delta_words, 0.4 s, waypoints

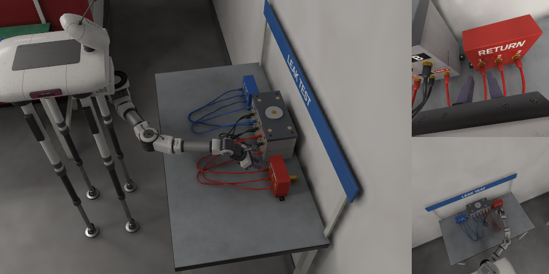R 228 1513 1100, 69 72 9, 15 -2 -99, 29. Base. Camera 1621, -1 76 64, 100 2 0

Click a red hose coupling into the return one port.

R left 77 up 47 away 35 tipleft 1 open 13 B500500500
